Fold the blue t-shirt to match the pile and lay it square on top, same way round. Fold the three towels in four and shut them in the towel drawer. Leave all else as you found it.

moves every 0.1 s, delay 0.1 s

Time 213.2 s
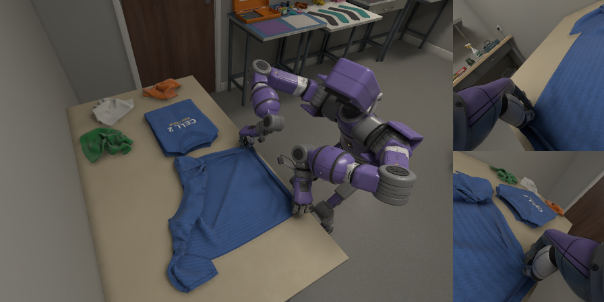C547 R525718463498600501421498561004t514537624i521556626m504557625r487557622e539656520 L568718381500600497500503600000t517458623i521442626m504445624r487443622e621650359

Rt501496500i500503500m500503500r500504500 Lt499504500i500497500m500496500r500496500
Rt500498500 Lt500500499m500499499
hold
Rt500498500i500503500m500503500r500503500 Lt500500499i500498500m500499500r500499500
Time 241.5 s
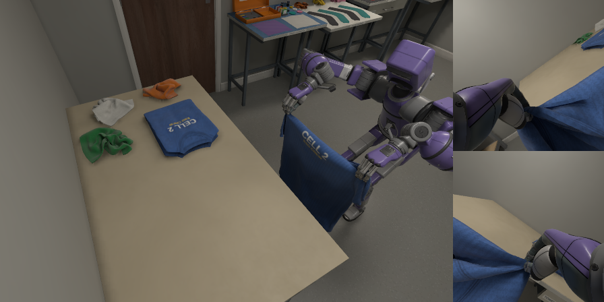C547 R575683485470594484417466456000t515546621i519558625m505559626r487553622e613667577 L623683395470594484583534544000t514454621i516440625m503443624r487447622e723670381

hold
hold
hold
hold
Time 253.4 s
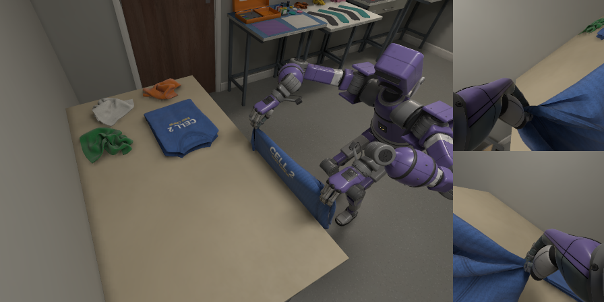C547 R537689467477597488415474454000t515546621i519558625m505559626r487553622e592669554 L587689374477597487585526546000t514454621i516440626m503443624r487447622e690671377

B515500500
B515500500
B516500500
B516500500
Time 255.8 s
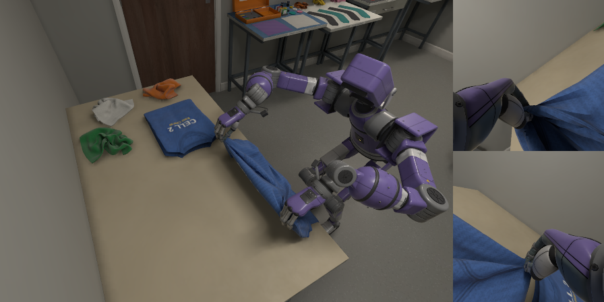C547 R499689446477597488415474454000t515546621i519558625m505559626r487553622e554669533 L550689353477597487585526546000t514454621i516440626m503443624r487447622e652671356

B518501500
B518500500
B517500500
B517500500
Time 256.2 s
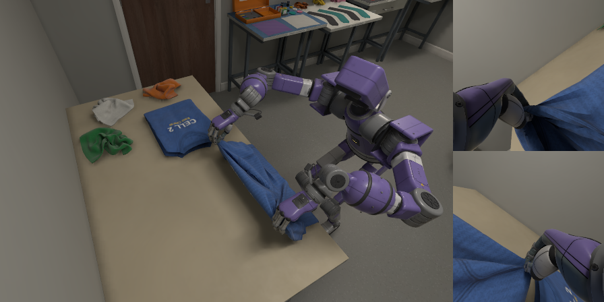C547 R493689443477597488415474454000t515546621i519558625m505559626r487553622e548669529 L544690349477597487585526546000t514454621i516440626m503443624r487447622e646671353

B517500500
R500500500 B517500500
B516500500
B516500500
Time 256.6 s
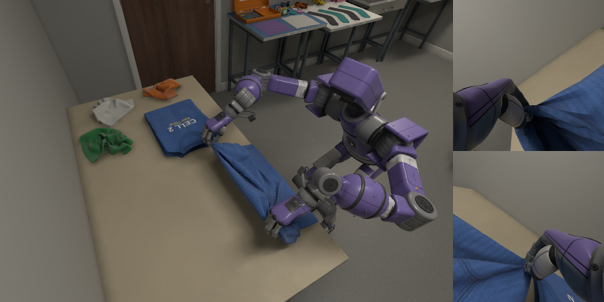C547 R487689439477597488415474454000t515546621i519558625m505559626r487553622e542669526 L538689346477597487585526546000t514454621i516440626m503443624r487447622e640671349

B515500500
B515500500
B514500500
B514500500
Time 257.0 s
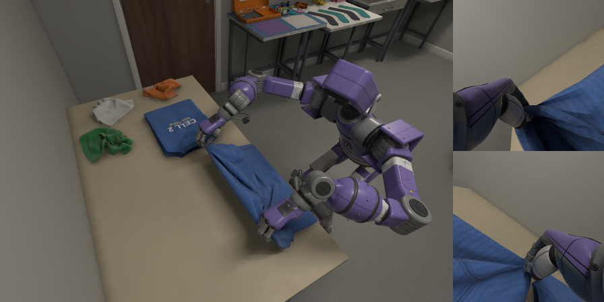C547 R481689436477597488415474454000t515546621i519558625m505559626r487553622e536669523 L531689343477597487585526546000t514454621i516440626m503443624r487447622e634671346

B514500500
B513500500
B513500500
B512500500
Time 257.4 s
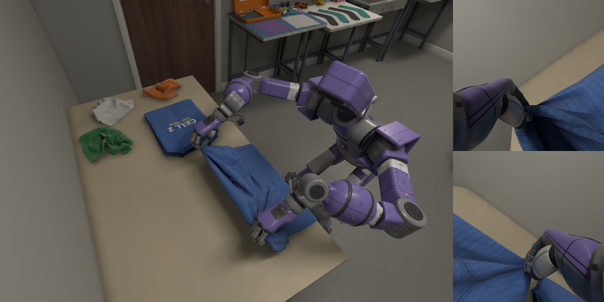C547 R476689434477597488415474454000t515546621i519558625m505559626r487553622e531669520 L527689340477597487585526546000t514454621i516440626m503443624r487447622e629671343

B511500500
B511500500
B510500500
B510500500
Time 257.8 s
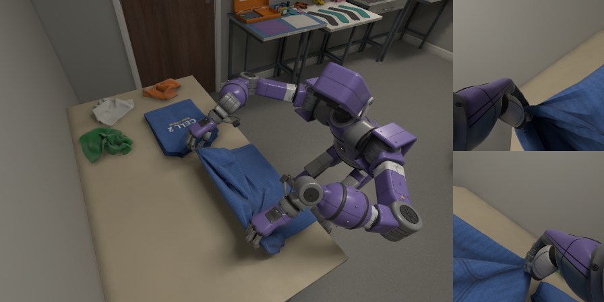C547 R472689431477597488415474454000t515546621i519558625m505559626r487553622e527669518 L522689338477597487585526546000t514454621i516440626m503443624r487447622e625671341

B509500500
B509500500
B508500500
B507500500
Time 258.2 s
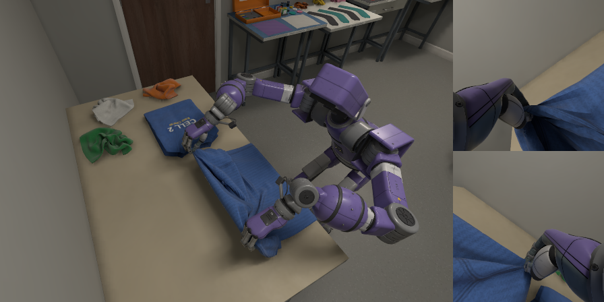C547 R469689429477597488415474454000t515546621i519558625m505559626r487553622e523669516 L519689336477597487585526546000t514454621i516440626m503443624r487447622e622671339

B506500500
B505500500
B505500500
B504500500
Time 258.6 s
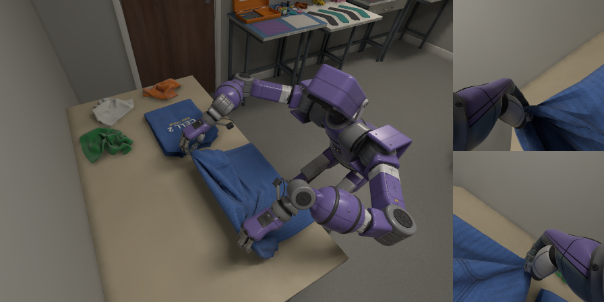C547 R466689428477597488415474454000t515546621i519558625m505559626r487553622e521669515 L516689335477597487585526546000t514454621i516440626m503443624r487447622e619671338

B504500500
hold
B502500500
hold
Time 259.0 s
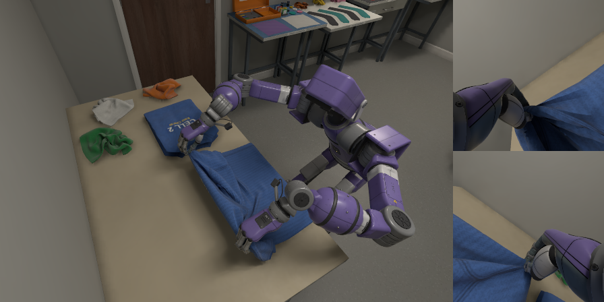C547 R465689427477597488415474454000t515546621i519558625m505559626r487553622e520669514 L515689334477597487585526546000t514454621i516440626m503443624r487447622e618671337

B501500500
hold
hold
hold
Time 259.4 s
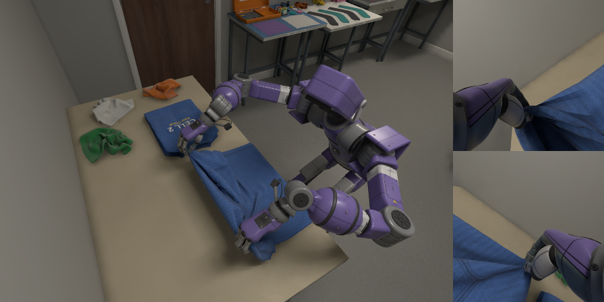C547 R464689427477597488415474454000t515546621i519558625m505559626r487553622e519669514 L515689334477597487585526546000t514454621i516440626m503443624r487447622e618671337

hold
R500500500 L500500500
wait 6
B501500500
B503500500
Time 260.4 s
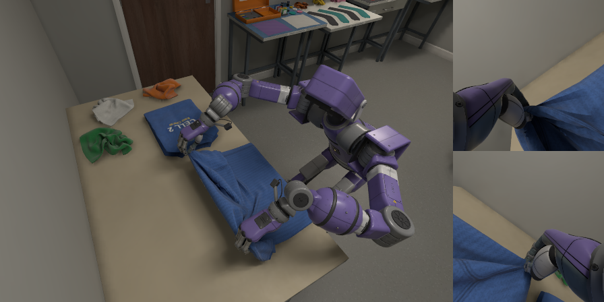C547 R464689427477597488415474454000t515546621i519558625m505559626r487553622e519669514 L515689334477597487585526546000t514454621i516440626m503443624r487447622e618671337

B505500500
B506500500
B508500500
B510500500
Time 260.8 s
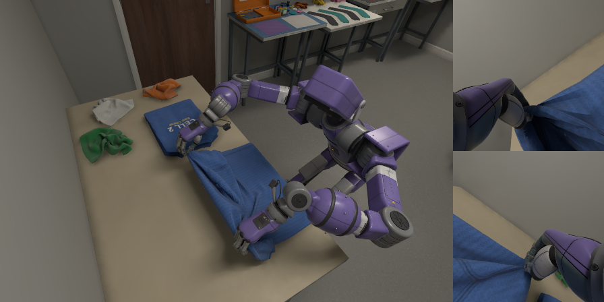C547 R463689426477597488415474454000t515546621i519558625m505559626r487553622e518669513 L513689333477597487585526546000t514454621i516440626m503443624r487447622e616671336

B512500500
B513500500
B514500500
B515500500
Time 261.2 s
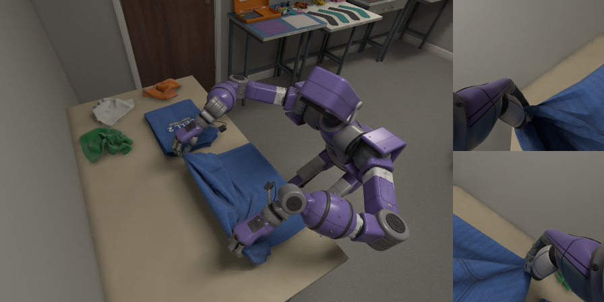C547 R459689424477597488415474454000t515546621i519558625m505559626r487553622e514669511 L509690331477597487585526546000t514454621i516440626m503443624r487447622e612671334

B516500500
B516500499
B517500499
B517500500
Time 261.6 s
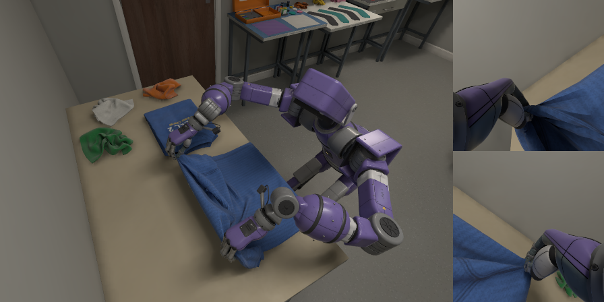C547 R453689421477597488415474454000t515546621i519558625m505559626r487553622e508669508 L504690328477597487585526546000t514454621i516439626m503443624r487447622e607671331

B517500500
B517500500
B517500500
B517500500
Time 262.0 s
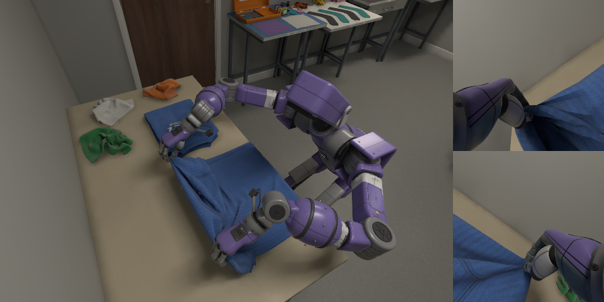C547 R448689418477597488415474454000t515546621i519558625m505559626r487553622e502669505 L498690325477597487585526546000t514454621i516439626m503443624r487447622e600671328

B516500500
B514500500
B513500500
B512500500
